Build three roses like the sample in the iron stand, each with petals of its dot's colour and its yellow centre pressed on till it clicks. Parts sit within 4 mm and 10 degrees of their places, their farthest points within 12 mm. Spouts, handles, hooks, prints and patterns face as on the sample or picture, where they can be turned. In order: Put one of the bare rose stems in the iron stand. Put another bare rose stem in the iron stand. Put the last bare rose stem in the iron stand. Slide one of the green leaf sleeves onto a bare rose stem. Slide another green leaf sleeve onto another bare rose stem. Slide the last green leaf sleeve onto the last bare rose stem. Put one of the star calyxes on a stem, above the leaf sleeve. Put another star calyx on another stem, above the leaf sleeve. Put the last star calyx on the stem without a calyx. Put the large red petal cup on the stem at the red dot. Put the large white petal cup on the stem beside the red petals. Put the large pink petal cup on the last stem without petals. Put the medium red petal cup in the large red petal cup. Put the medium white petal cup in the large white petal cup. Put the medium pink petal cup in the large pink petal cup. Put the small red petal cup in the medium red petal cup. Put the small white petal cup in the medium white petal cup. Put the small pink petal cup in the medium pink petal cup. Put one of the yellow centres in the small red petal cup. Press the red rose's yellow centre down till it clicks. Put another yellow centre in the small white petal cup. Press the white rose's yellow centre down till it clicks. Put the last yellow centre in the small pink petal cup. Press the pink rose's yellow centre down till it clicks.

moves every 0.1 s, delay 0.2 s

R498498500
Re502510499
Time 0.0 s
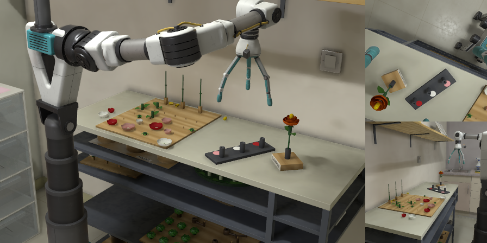C523 R557650669500600500425500566175t500404700i583548700m417548700e500589601

Re505519500
Re507528500
Re508528502
R499499501e507526502
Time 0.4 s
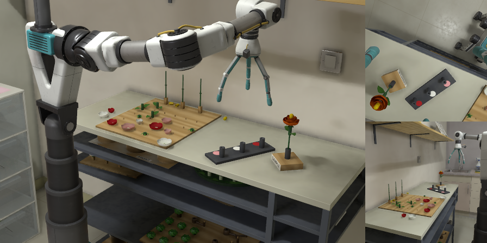C523 R557650669500600500425500566175t500404700i583548700m417548700e501593601

Re506520503
Re505518502
hold
Re504511502
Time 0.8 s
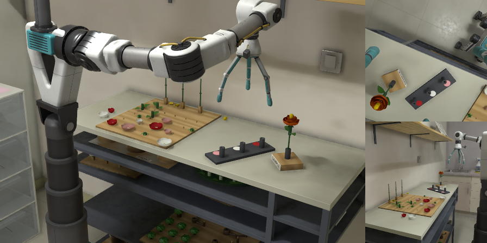C523 R557650669500600500425500566175t500404700i583548700m417548700e503601602

hold
Re502507500
hold
Re502505501
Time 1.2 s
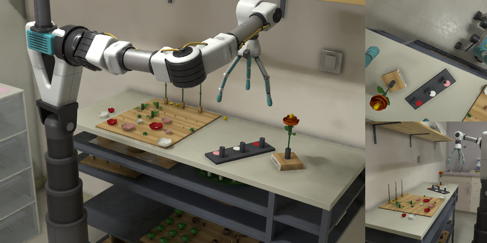C523 R557650669500600500425500566175t500404700i583548700m417548700e504604603

hold
Re502505500
hold
R498498500
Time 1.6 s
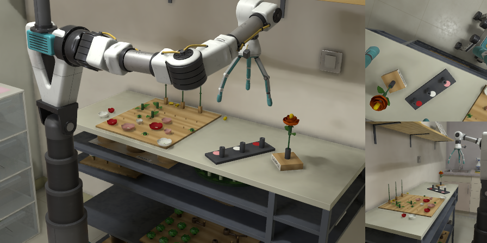C523 R557650669500600500425500566175t500404700i583548700m417548700e505605603

hold
Re500501499
Re501502499
Re501503499
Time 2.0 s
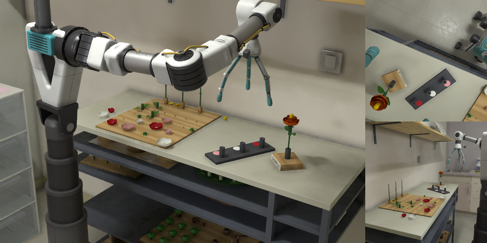C523 R557650669500600500425500566175t500404700i583548700m417548700e505606603

Re501502499
Re500502499
Re500501499
Re500501499
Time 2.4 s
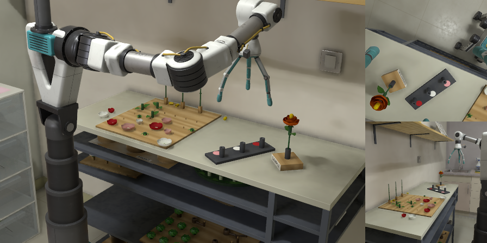C523 R557650669500600500425500566175t500404700i583548700m417548700e505607603

Re500501499
Re500501499
Re500501499
hold
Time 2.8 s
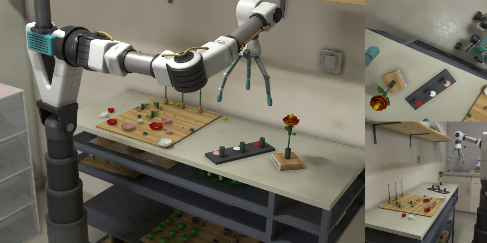C523 R557650669500600500425500566175t500404700i583548700m417548700e505607603

hold
R498507500
R498517500
R498529500
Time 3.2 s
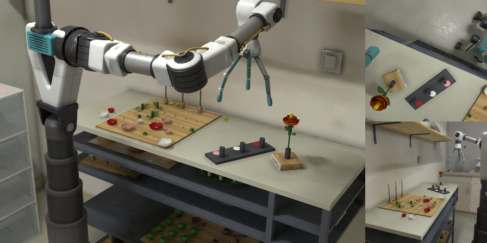C523 R557650669500600500425500566175t500404700i583548700m417548700e505607603

R498534500
R498531500
R498523500
R498513500
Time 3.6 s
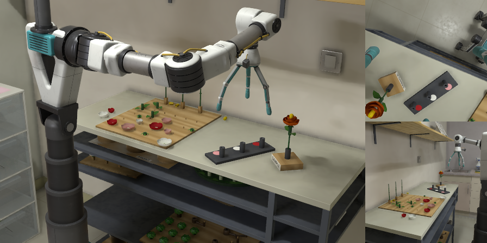C523 R557661669500600500425500566175t500404700i583548700m417548700e503607601

hold
hold
hold
hold
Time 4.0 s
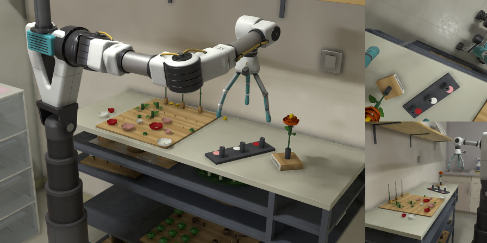C523 R557665669500600500425500566175t500404700i583548700m417548700e502607600

hold
hold
R497497500
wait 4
B500500502
B499501508
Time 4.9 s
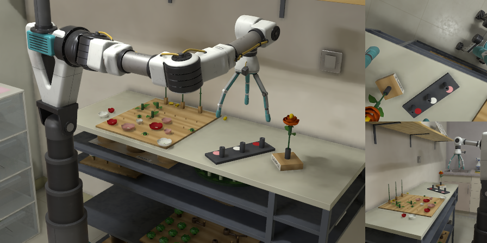C523 R557664669500600500425500566175t500404700i583548700m417548700e502607600

B497501517
B496502529
B494503540
B493504549
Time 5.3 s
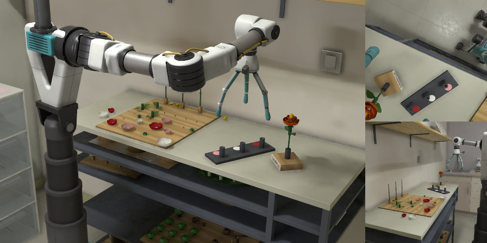C523 R557664676500600500422500562175t500404700i583548700m417548700e506607605

B491505558
B490505566
B489505572
B489505577
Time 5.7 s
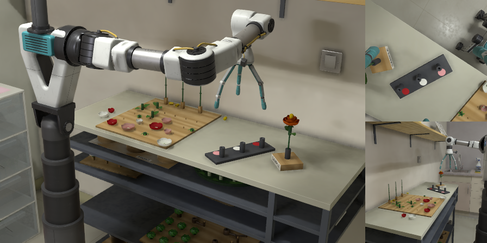C523 R553664706500600500412500547175t500404700i583548700m417548700e515607623

B488506581
B488506584
B487506584
B488506583
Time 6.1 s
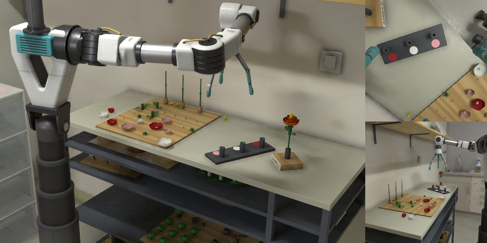C523 R543664737500600500404500528175t500404700i583548700m417548700e522607652

B488506581
B489505577
B489505572
B490505566
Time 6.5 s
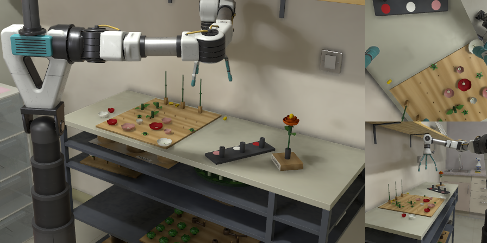C523 R523664769500600500400500505175t500404700i583548700m417548700e523607681

B491504558
B493503549
B495503539
B496503529
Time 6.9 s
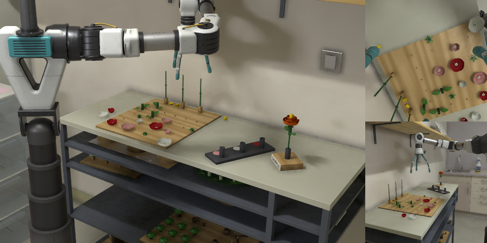C523 R503664791500600500401500486175t500404700i583548700m417548700e520607703

B497502518
hold
hold
hold
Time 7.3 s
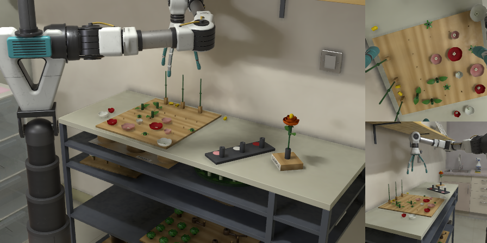C523 R497664795500600500402500482175t500404700i583548700m417548700e517607710

hold
hold
Rt500502500i498499500m502499500
Rt500507500i493496501m507496501
Rt500525505i477487506m523487506
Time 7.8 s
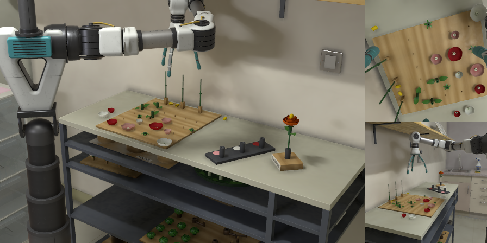C523 R498664795500600500402500482175t500404700i583548700m417548700e518607710

Rt500529506i475486506m525486506
Rt500529504i475485504m525485504
Rt500529502i475485502m525485502
Rt500525500i479488500m521488500
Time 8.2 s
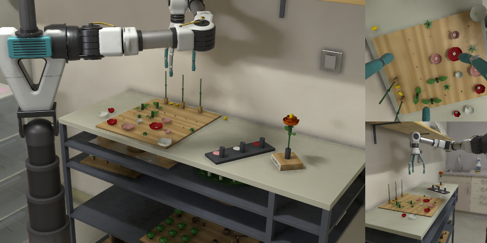C523 R498664795500600500402500482113t500438705i555532706m445532706e518607710

Rt500519498i484491498m516491498
Rt500512497i490494497m510494497
Rt500509496i491495496m509495496
Rt500509496i492495496m508495496
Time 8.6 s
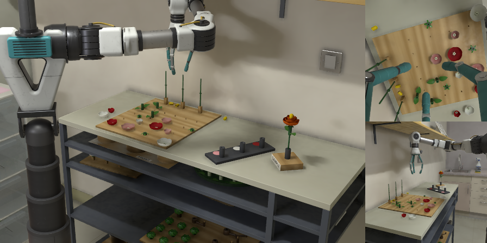C523 R498664795500600500402500482054t500468703i530517704m470517704e518607710

Rt500506497i493496496m507496496
Ri496498498m504498498
hold
hold
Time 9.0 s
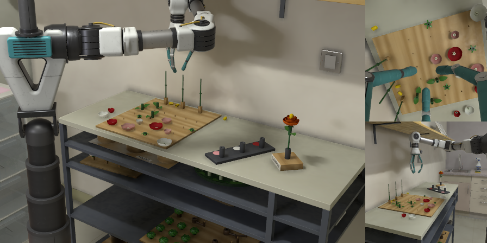C523 R498664795500600500402500482036t500475700i522512700m478512700e518607710

R504502504t500505500i496498500m504497500
R510505510
R520511521t500505500i496497500m504498500
R528516529t500504499i495497499m505498499
R535520536t500511496i486492495m514492495
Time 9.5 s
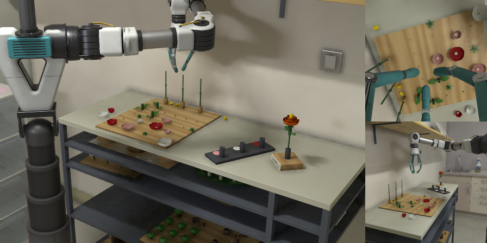C523 R500666798500600500402500482027t500481700i518510700m482510700e517608712

R538523540t500499500i499500500m501500500
R538523541t500496502m496502502
R536522539i507504503
R532518534
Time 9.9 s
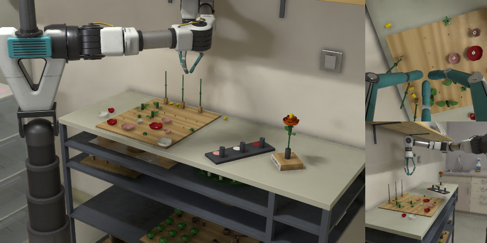C523 R514675813499600499402499482021t500482700i514508699m486508699e514611723

R526515527
R519510519
R513506512
R506502506
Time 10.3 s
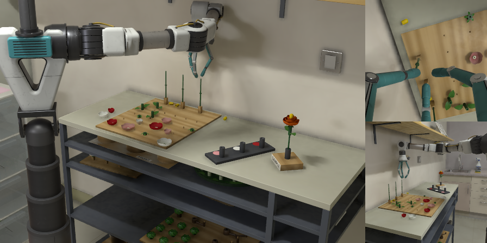C523 R523680823499600499402499482023t500482700i516509700m485509700e510614733

R502500502
hold
hold
hold
R499506499
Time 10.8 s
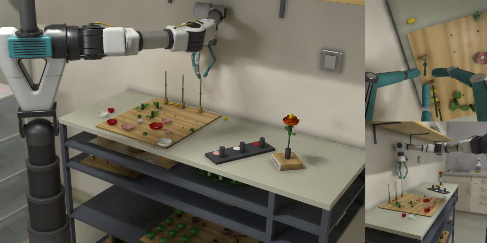C523 R525681824500600500402500482023t500482700i516509700m485509700e509615735

R499514499
R500528499
R500537499
R499541499
R499539499
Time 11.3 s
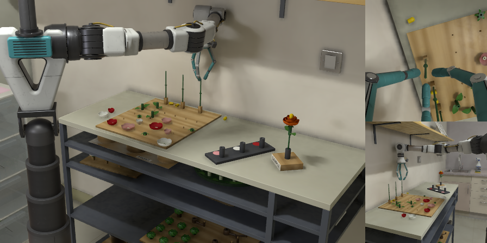C523 R525687824500600500402500482023t500482700i516509700m485509700e509617735

R498531499
R498524499
R499517498
R499512498
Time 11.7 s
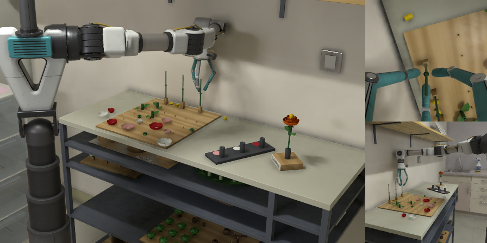C523 R525700824500600500402500482023t500482700i516509700m485509700e509620736

hold
hold
hold
hold
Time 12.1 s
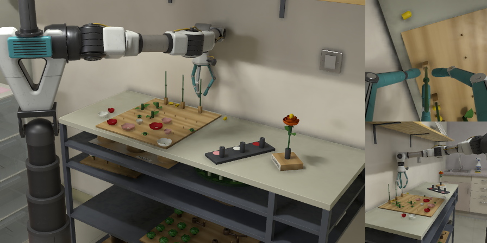C523 R525704824500600500402500482023t500482700i516509700m485509700e508621736

Rt500506500i495497500m505497500
hold
Rt500506500i495497500m505497500
Rt500503499i498499499m502499499
Rt500503499i498499499m502499499
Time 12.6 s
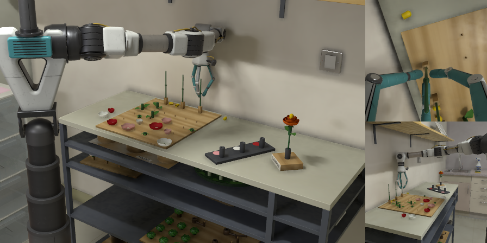C523 R525704824500600500402500482011t500488700i511506700m490506700e508621736

Ri498499499m502499499
hold
hold
hold
R498492499
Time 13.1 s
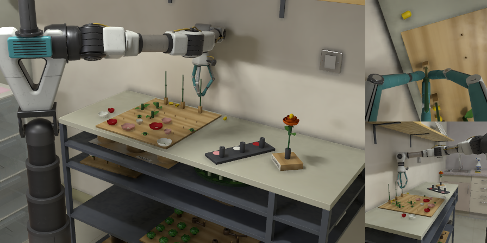C523 R525704824500600500402500482006t500491699i508505699m492505699e508621736

R498484499
R499473499
R500467497
R503470491
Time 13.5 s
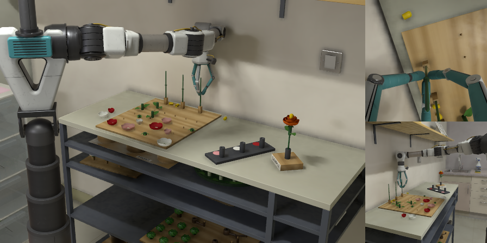C523 R525699825500600500402500482006t500491699i508505699m492505699e509620736

R509478482
R518487468
R527492455
R533494445
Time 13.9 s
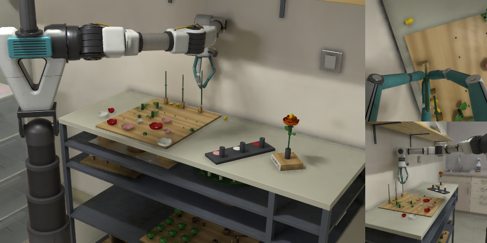C523 R527693820500600500402500482006t500491699i508505699m492505699e511617731

R536495439
R537496438
R537496438e509478453
R537496438e506481456
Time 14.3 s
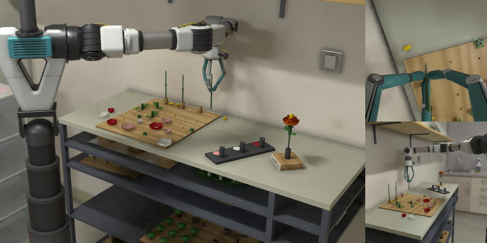C523 R540692802500600500402500482006t500491699i508505699m492505699e517609714

R537496438e504484459
R537497438
R537497437
R537497437
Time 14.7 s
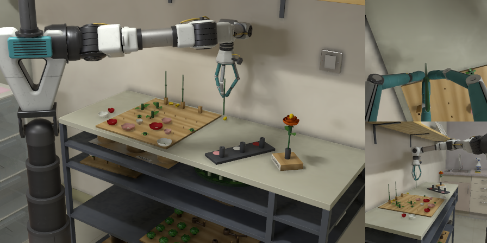C523 R553691781500600500402500482006t500491699i508505699m492505699e519602698

R537496437
R537496438e498496472
R537496438
R536497440
